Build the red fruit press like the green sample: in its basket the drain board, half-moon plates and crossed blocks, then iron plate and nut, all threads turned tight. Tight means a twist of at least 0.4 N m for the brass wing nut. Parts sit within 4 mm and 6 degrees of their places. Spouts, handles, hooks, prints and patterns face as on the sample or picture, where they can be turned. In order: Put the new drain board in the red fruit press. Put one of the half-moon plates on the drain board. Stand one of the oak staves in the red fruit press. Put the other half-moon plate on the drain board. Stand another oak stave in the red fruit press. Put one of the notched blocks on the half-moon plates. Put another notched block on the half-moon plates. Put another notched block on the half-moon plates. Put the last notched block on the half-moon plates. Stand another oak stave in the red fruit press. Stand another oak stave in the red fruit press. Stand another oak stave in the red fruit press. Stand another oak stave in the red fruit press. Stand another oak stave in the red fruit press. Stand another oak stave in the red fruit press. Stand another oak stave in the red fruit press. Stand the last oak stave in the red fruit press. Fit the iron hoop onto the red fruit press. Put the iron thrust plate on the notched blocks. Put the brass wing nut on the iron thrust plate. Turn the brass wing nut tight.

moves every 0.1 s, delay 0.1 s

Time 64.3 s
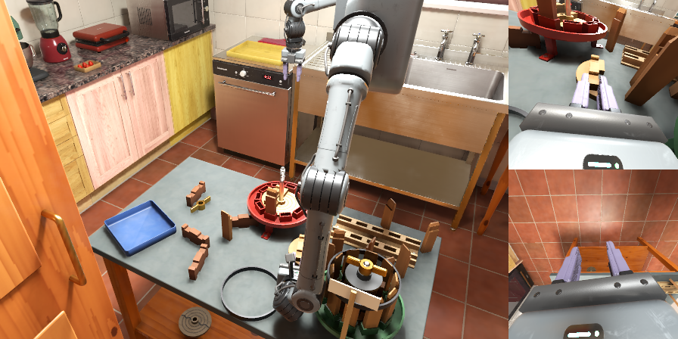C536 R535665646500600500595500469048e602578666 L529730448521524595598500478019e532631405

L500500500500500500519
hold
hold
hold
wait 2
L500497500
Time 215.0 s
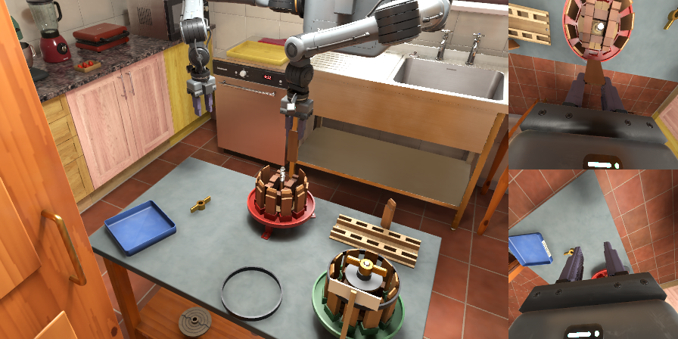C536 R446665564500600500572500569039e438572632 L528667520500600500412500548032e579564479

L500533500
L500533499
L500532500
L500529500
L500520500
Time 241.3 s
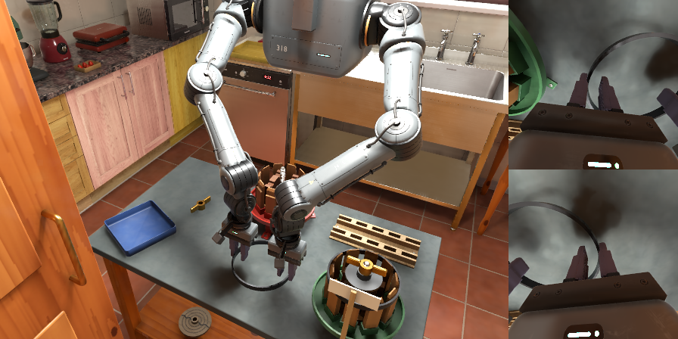C536 R483723441497600501412497547024e459608492 L517723423502600499411503546024e577614434

B498500500
B496500500
B494500500
B492500500
B491500500
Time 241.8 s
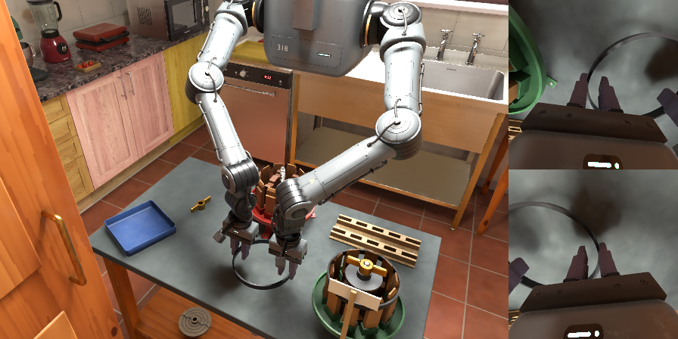C536 R484723442497600501412497547024e459608494 L518723424502600499411503546024e578614435

B491500500
B491500500
B490500500
B490500500
B490500500
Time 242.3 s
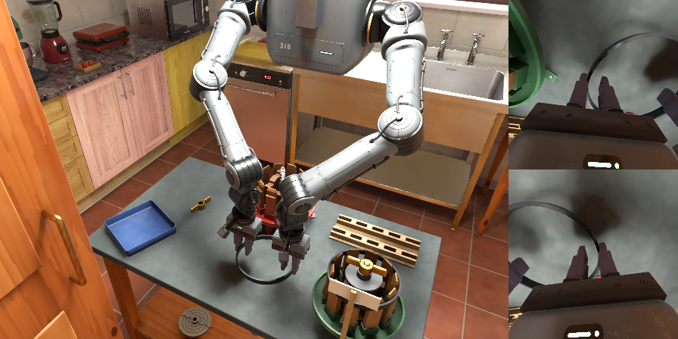C536 R486723447497600501412497547024e462608498 L521723429502600499411503546024e580614440

B490499500
B491499500
B492500500
B494500500
B495500500
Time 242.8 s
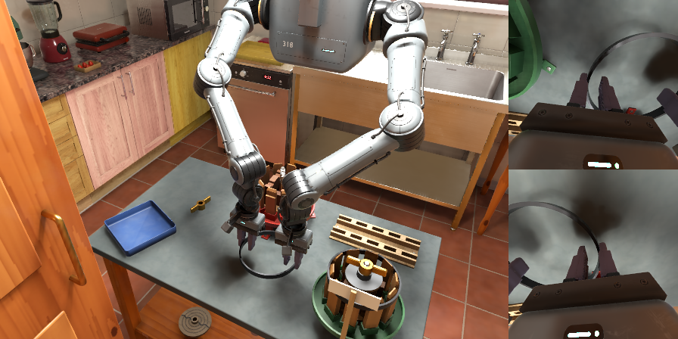C536 R489723452497600501412497547024e464608503 L523723433502600499411503546024e583614444

B496500500
hold
hold
hold
hold
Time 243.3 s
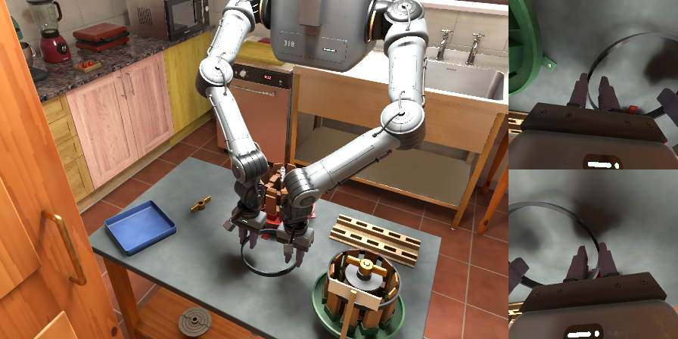C536 R489723453497600501412497547024e465608504 L524723435502600499411503546024e583614446

R511493496 L490494506
R511486495 L489487506
R511473495 L489473506
R511461495 L489460506
R511452494 L489452505
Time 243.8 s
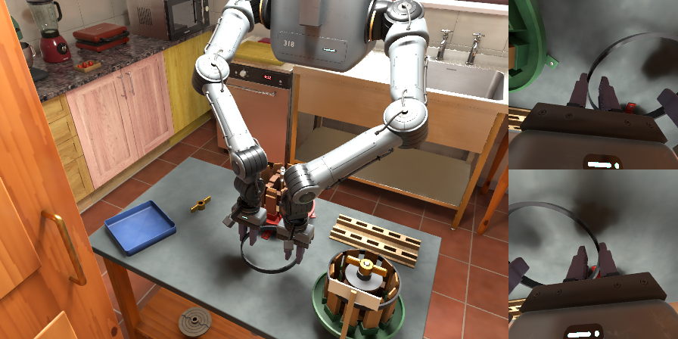C536 R490717453497600501412497547024e461604504 L524717435502600499411503546024e585611444

R511449495 L489449505
R511448495 L489449506e504468488
R511449496 L489450507e500456486
R513455502 L491455513e499458489
R515464512 L493464523e500464493
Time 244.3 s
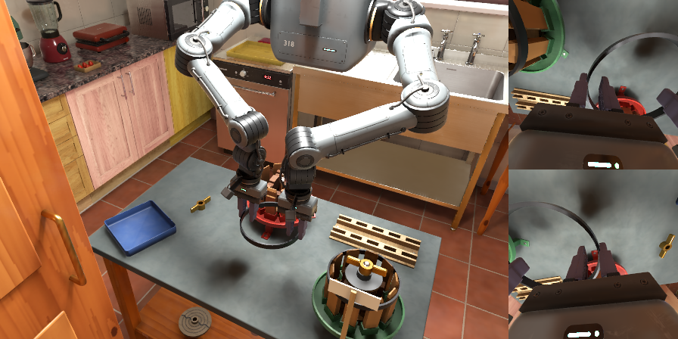C536 R489692453497600501412497547024e451589504 L523692435502600499411503546024e589595438

R517477526 L496477537e499475496
R519487537 L498487547e499487498
R520492542e483492509 L499493553e496488499
R520492543e487486507 L499494554e491493500
R519492543499499497507e489491507 L498493554501501503507e487491500
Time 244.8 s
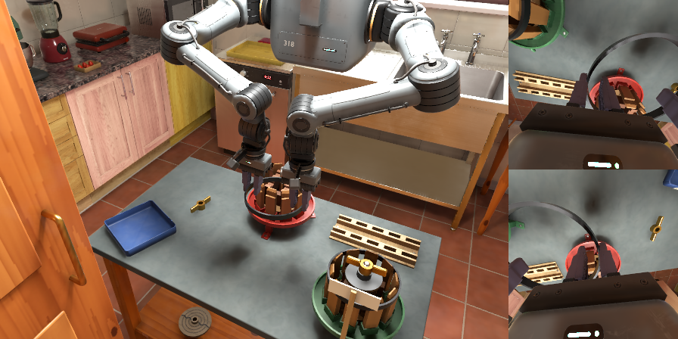C536 R493682470497600501412497547024e441583509 L527682452503600499411503546024e589583435

R520494545e490499508 L499494555502501503500e481490501
R520494543e494495504 L499493554
R520494543e498488500 L499493554
R519494541e500493500 L498494552e470496506
R518496537e500502500 L498497547e468495508
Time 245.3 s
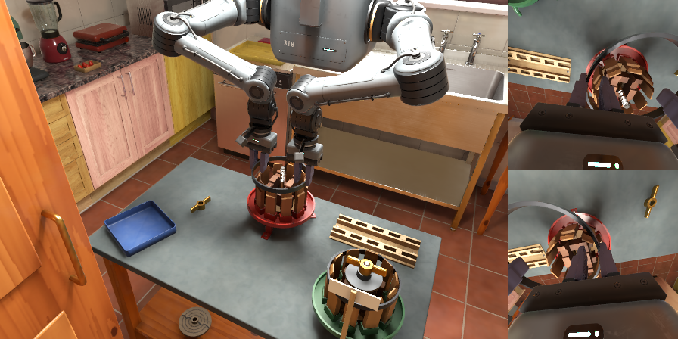C536 R498679496497600501412497547025e436578512 L532679478503600498411503546025e581580436

R516504525e502508499 L496504535e476503507
R514513512 L494512523
R512519502 L492519513
R510522497 L490523507
R510517496 L490517506
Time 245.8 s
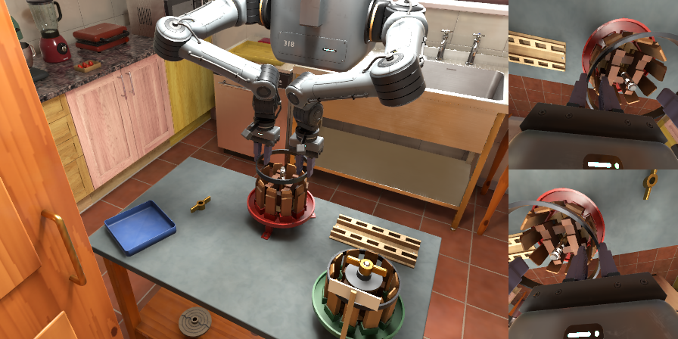C536 R501684510497600501411497546025e437583512 L535684492503600499412503547025e571583439

R510508495 L490508505
R510502494 L490502505
hold
hold
hold
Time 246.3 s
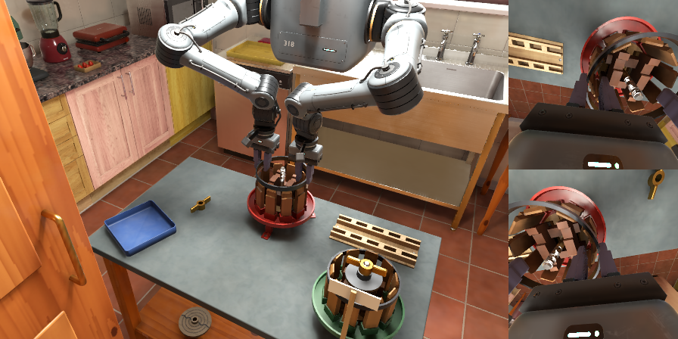C536 R501690510497600501411497546025e438587512 L535690492503600499412503547025e571587440

hold
R510499495 L490499505
R510501495 L490501505
R510502495 L490502505
R510502495 L490503505
R510503495 L490503505
R510503495 L490503505
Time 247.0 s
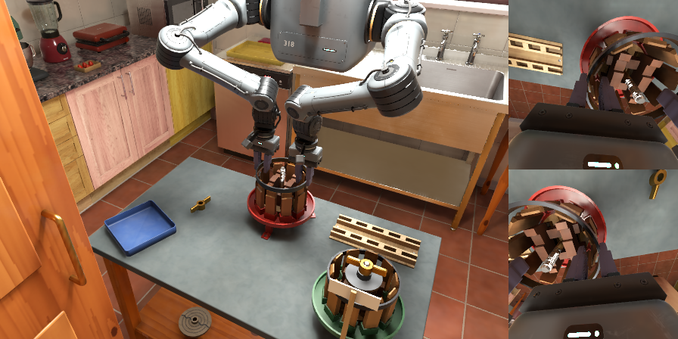C536 R501692510497600501412497546025e438589512 L535692492503600499412503547025e571589440

R510503495 L490503505
R510503495 L489503506
R510503495 L490503506
R510503495 L490502506
R510503495 L490502505
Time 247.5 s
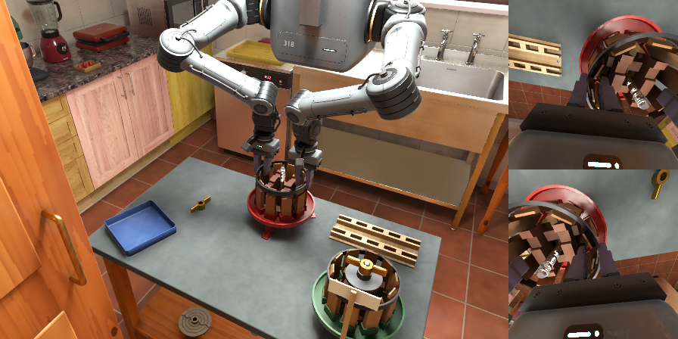C536 R501695510497600501411497546025e438591512 L535695492503600499412503547024e571591440

R510502495 L489503505
R510502494 L490503505
R510503494 L490503505
R510503495 L490503505
R510502495 L490502506
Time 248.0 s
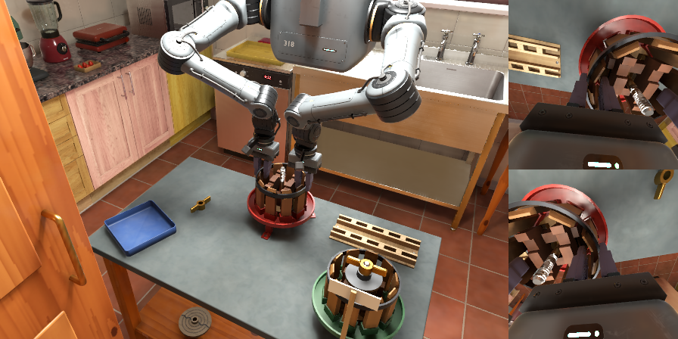C536 R501698510497600501411497546025e438592513 L535698492503600499412503547024e571593441

R510501495 L490501506
R510500495
hold
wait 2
R509499497499501496510 L492500505502500503510
R507499498499501496505 L494500504502500503505
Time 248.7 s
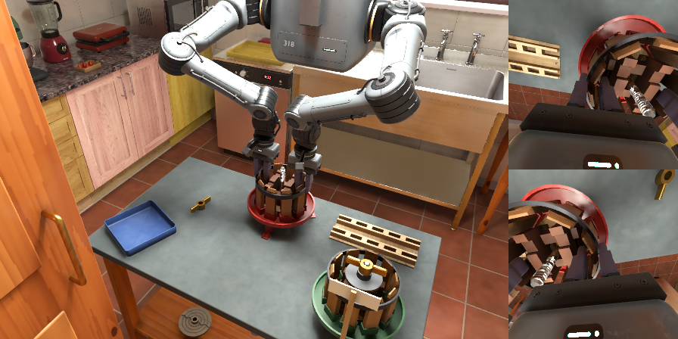C536 R500698510497600501411497546025e439593513 L534698492503600498412503547025e571593441

R504499499 L496500503
R502498500 L498499502
R500494501 L501494501
R499489501 L501488499
R499481500500500500500 L500480499
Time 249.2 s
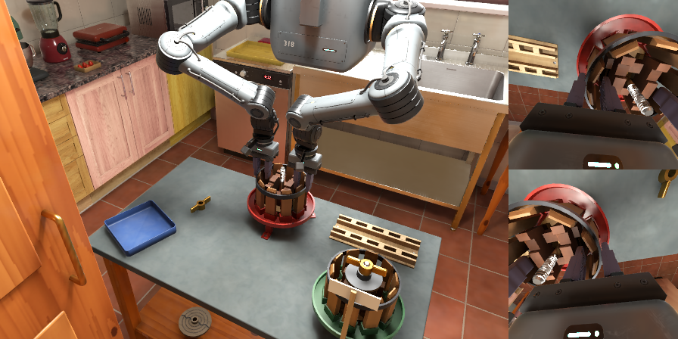C536 R501697510500600500412500547030e436593514 L534697492500600500412500547030e573593440

R499475500 L500475500
R500479500e499483497 L500480500e498483498
R500488500 L500488500
R501495500
L500499500
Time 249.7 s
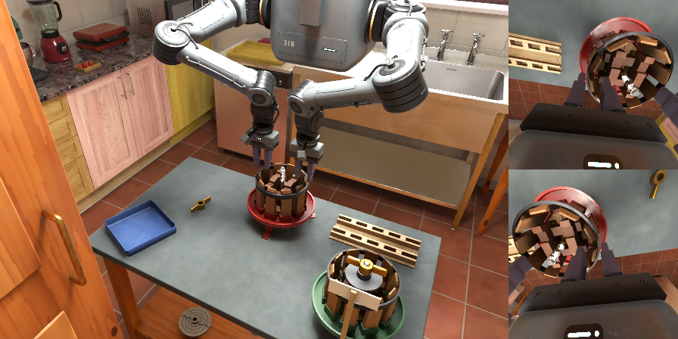C536 R501687510500600500412500547030e435585514 L534687492500600500412500547030e573585439

R500500500
hold
hold
hold
B494502500
B482505500
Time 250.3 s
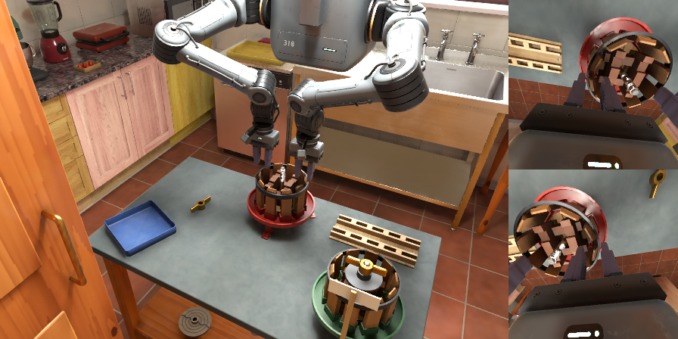C536 R501687510500600500412500547030e435585513 L534687492500600500412500547030e573585439

B468510500
B456514500
B448516500
B445516499
B448516499
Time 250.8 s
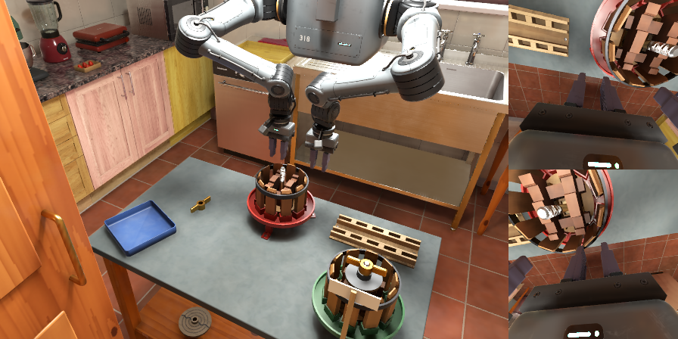C536 R517687526500600500412500547030e449585527 L550687508500600500412500547030e587585452

B454514500
B464511500
B478506500
B492502500
hold
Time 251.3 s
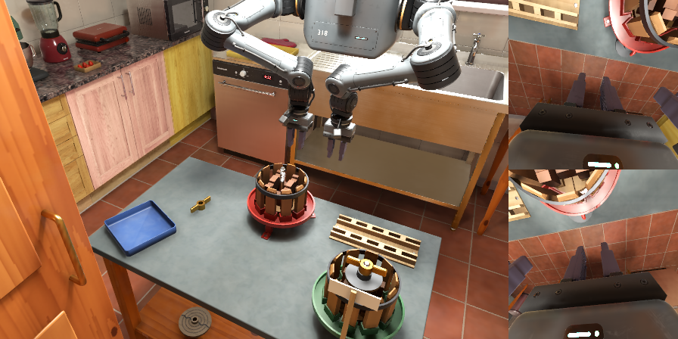C536 R532687541500600500412500547030e466585544 L565687523500600500412500547030e603585469

hold
hold
hold
L501500499
R499503500498496501500 L505498496
R497506499495491502500 L512496490
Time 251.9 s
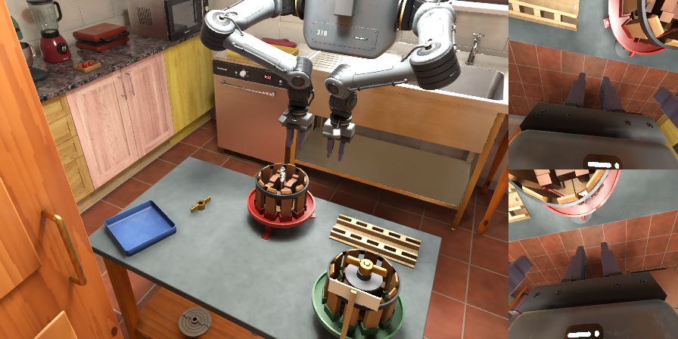C536 R531687540500600500412500547030e466585544 L565687522500600500412500547030e604585469

R495513497489481504500 L526492479
R493520496483472505470 L537488469
R495520497482473503500 L538488469
R495516498485478501500e482509518 L532490475
R495514498486481501500e479504519 L528491477
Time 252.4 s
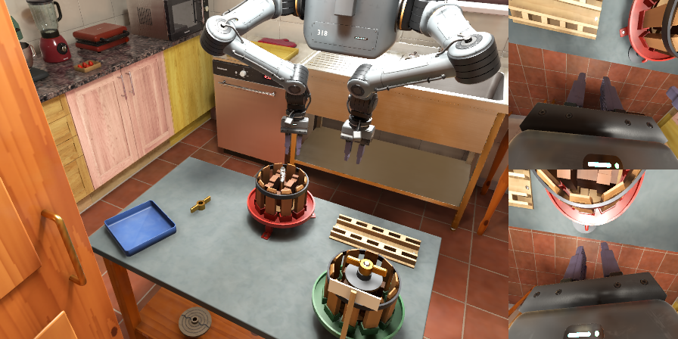C536 R529695539498597477401501512030e464590546 L579682510500600500412500547030e626579465

R497513498487484500500e479504522 L526492478
R498511499489488499500e480504522 L523493482
R498509499490491498500e482507523 L520494484
R499509498491491497500e478518537 L519494484
R498509498491491497500e477527548 L519494484
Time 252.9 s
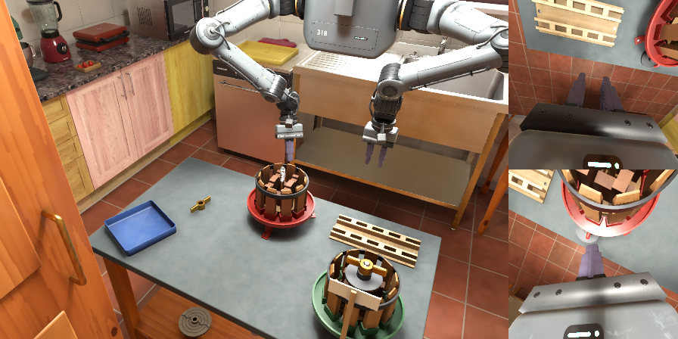C536 R527702538506590457401500485000e455594557 L592678499500600500412500547030e649573467

R497511498488492497500e482534553 L523493480e541500515
R496515496484492495500e491537551 L533490472
R494519496481493494500e498536546 L541487467
R492520495478497494500e506540544 L545485462
R492521496476502493500e515545543 L547485461
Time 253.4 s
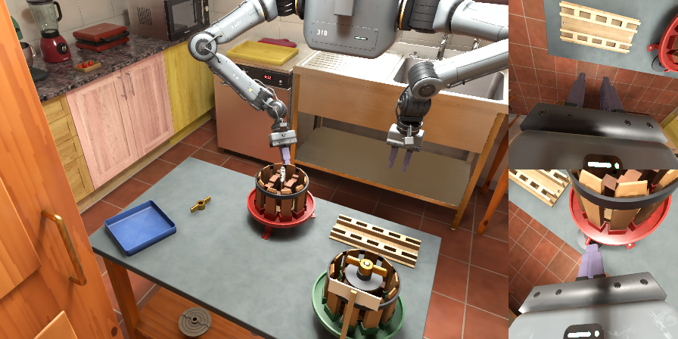C536 R525709537519576439404501470000e448611583 L608673486500600500412500547030e673571478

R491521498475507493500e524549543 L547486462
R489520498476511494500e534550541 L542487465
R489520498477515495500e544550539 L529491476
R490520498479516496500e551547535 L516495486
R493522501485512498500e548537529 L506498494
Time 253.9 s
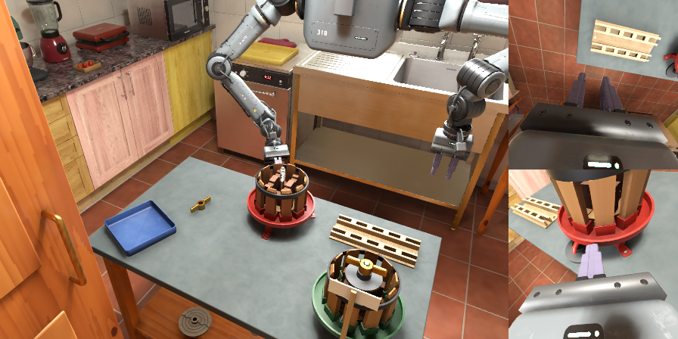C536 R519721535514542410401500485000e462636605 L630666467500600500412499547030e693573495

R496522501492507499500e539525521
R497514500496503500500e522513511 L499500500
Re508504503
hold
L500500500
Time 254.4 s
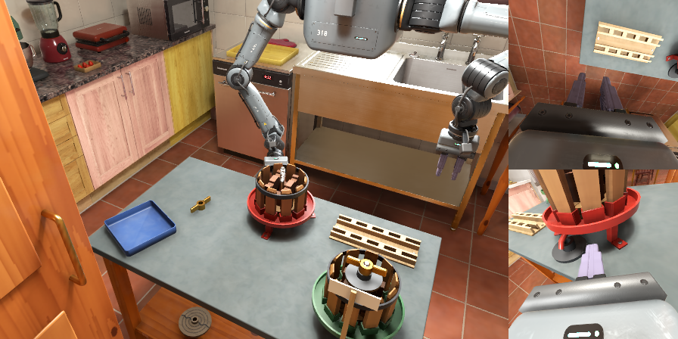C536 R517729536503527404400500497000e479648614 L632665466500600500412500547030e694573496

hold
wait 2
R500501498
R500502495
R501503489
R501505483
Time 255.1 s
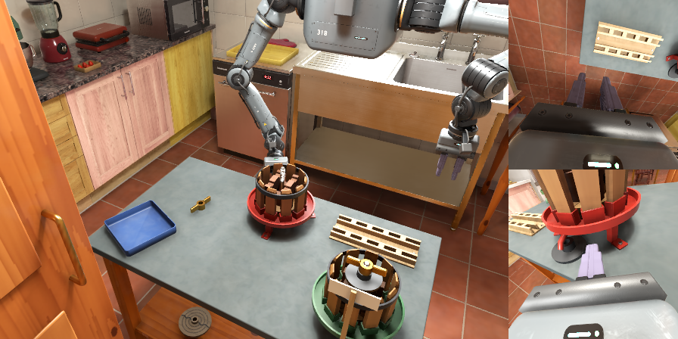C536 R517730535503527404400500497000e479648613 L632665466500600500412500547030e694573496

R501506480
R501506480501500499500
R501506480
R501505480
R501504484
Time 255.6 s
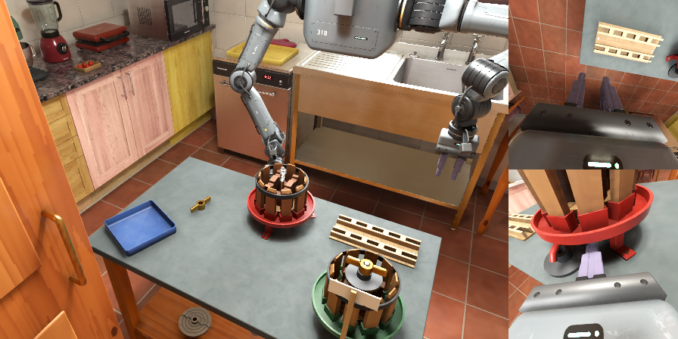C536 R517733524503528404400500497000e482650608 L632665466500600500412500547030e694573496

R501504487
R502503490
R504502492
R507501493
R510501495
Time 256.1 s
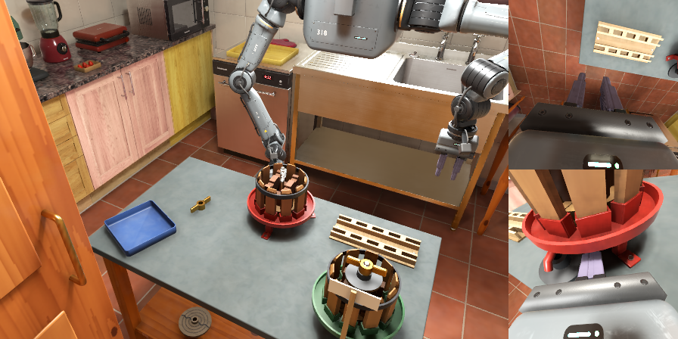C536 R517734521503532405400500497000e482649605 L632665466500600500412500547030e694573496

R512501496
R513501497
R514501498
R515502499
R515502500
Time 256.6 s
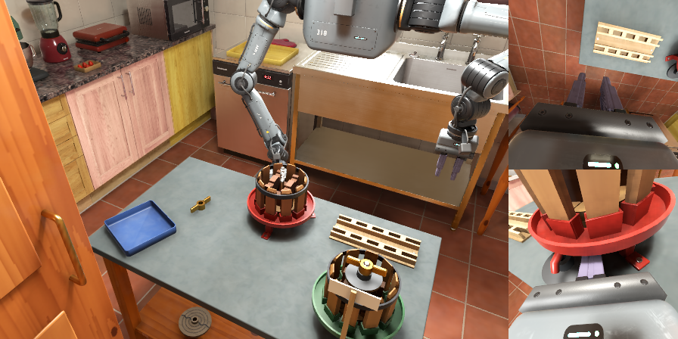C536 R521734520504531405400500496000e484650605 L632665466500600500412500547030e694573496

R516502500
R514502501
R510502501
R504502501
R501502501
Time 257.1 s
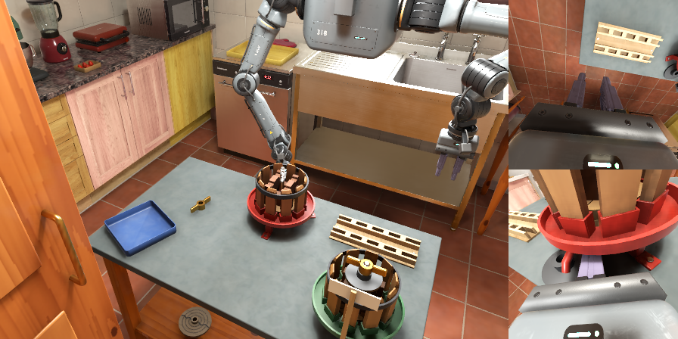C536 R524734519504530405400500496000e486651604 L632665466500600500412500547030e694573496

R500501505
R499500510
R498497520
R498494528
R499492529
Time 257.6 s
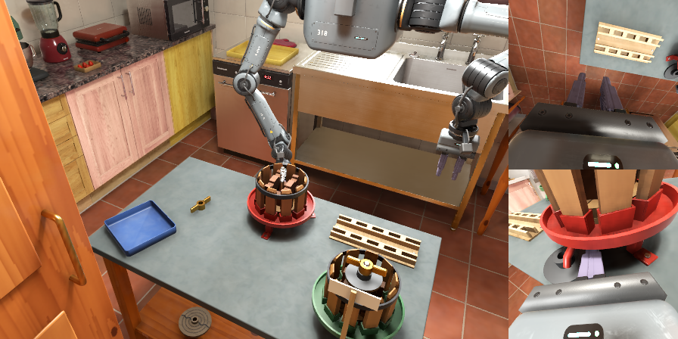C536 R524733523504529404400500496000e485651607 L632665465500600500412500547030e694573496

R500493525
R499495517e496498506
R499497510
hold
hold
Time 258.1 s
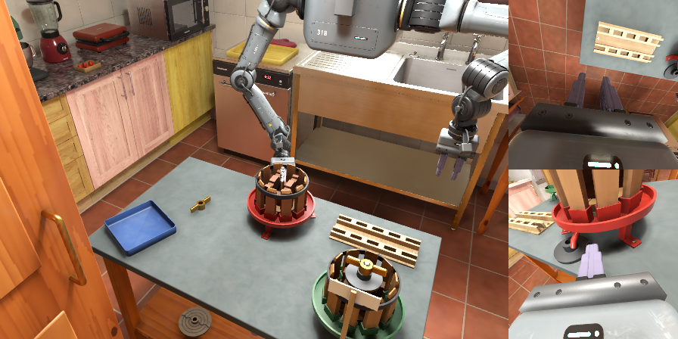C536 R523730535503528404400500497000e482650613 L632665466500600500412500547030e694573496

hold
R500500500
R499498501 L499501500
R496487502502500500500 L496504502498502501500
R488475504506500500500 L490508506496505502500
R473470508512500501500 L477518513491510506500
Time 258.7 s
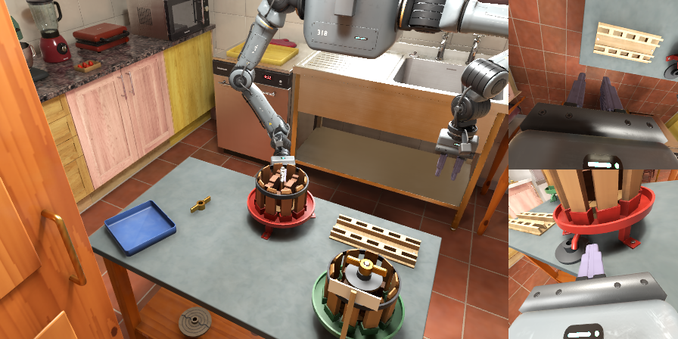C536 R523727535503529404400501497000e479648613 L631666466500600499412500548030e694573496

R461469512518500501500 L464527520487515509519
R455467516521500501500 L456533526485518512500
R453465516522499500500e446430518 L453533527485519514500
R457467515521499500500 L457530526486518514500
R461469514519500500500 L460527524488516514500
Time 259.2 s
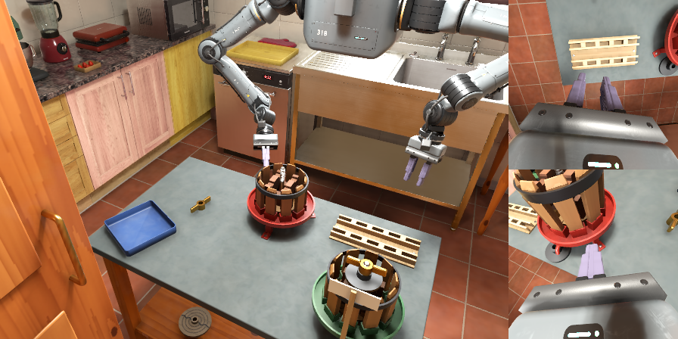C536 R503710542503559419400500497000e449620621 L612680477479596480429499570030e693577495

R464471514519500500500 L463526524489515514500
R462471514519499500500 L463526523490515515500
R461471514519499500500 L462526523491516515500
R462471515518500501500 L463525524491516515500
R462471514518500501500 L463524525492515516500e471542489
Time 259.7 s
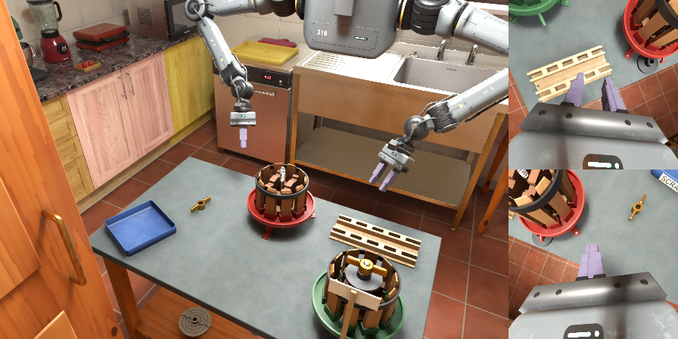C536 R482693550502583445400501497000e440588636 L591695490449582473453499588042e684589488

R461471515520500500500 L462525527494516517500e476547500
R457468517522500500500 L458527528494518518500e479552510
R453465518523501501500 L456529531495519520500e478554516
R454464518523501501500 L455531534497519521500e470553516
R461468515520500500500 L455531534498519521500e459550514
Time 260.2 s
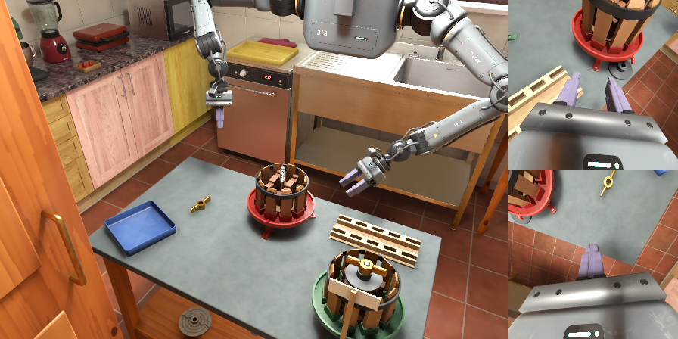C536 R459676560500598479400500497000e441578640 L570709505419558486483500599049e670614488

R474478509513500500500 L457528532499518520500
R487489504507500500500 L465527528500515517500
R496497501 L478528519501510511500
R499500499 L489524510501506505500
R501501498501500500500 L497513503
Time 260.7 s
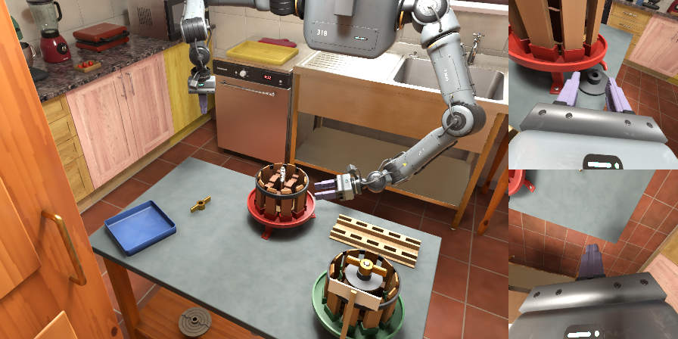C536 R447665565500600500400500497000e439577634 L550725521405528512512500599049e649638499

hold
hold
hold
hold
R500500500 L498501500
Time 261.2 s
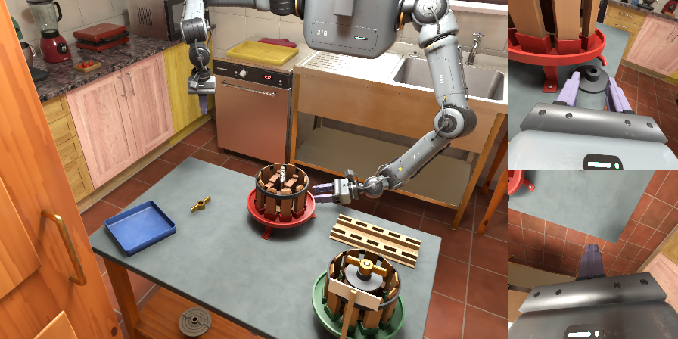C536 R447665565500600501400500497000e438577633 L549728522405527514515500599049e646641501

L496502500
L491503501
L487504502
L484504502
L484505502
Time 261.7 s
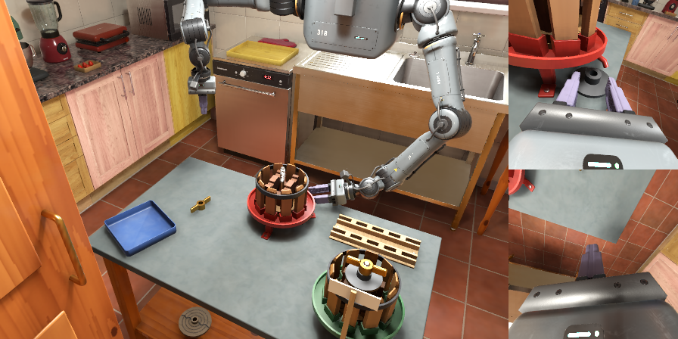C536 R447665565500600501400500497000e438577633 L544730522405527514515500599049e644642502

L485505502499499500500
L486504502
L489503501500500500500
L494502500
hold
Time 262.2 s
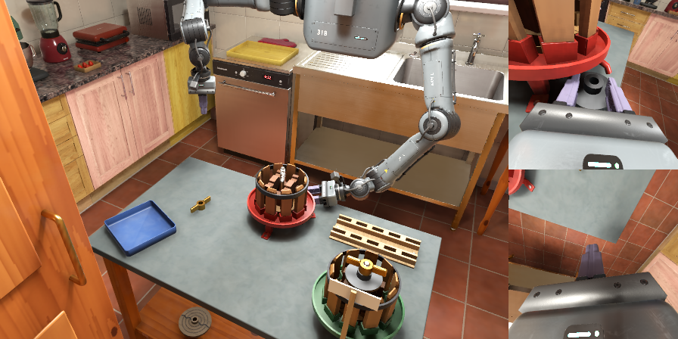C536 R447665565500600501400500497000e438577633 L537732523405527513514500599049e638645505

hold
L500500500500500500460
L500500500500500500460
L500500500500500500460
hold
L500500500500500500462
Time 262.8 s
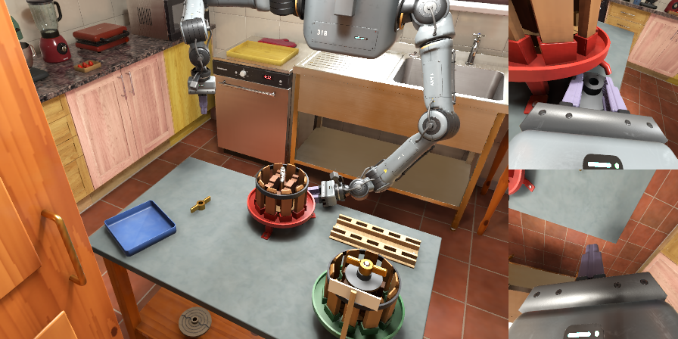C536 R447665565500600501400500497000e438577633 L537732523405527513514500599034e637645506

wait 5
L502500501
L505500504
L512499509
L518499514
L520499515
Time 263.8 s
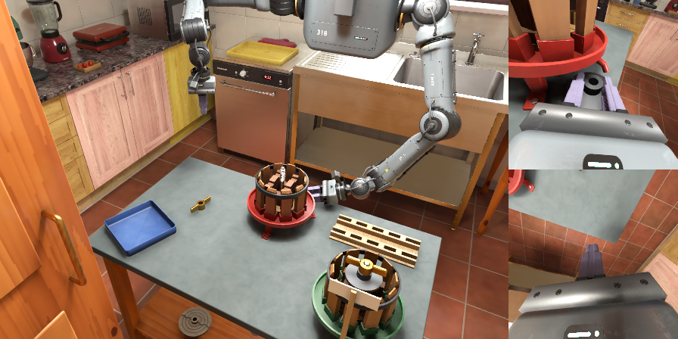C536 R447665565500600501400500497000e438577633 L539732525405527513514500599034e639645506

L518498514
L512498510
L507498505
L502493502
L500485501
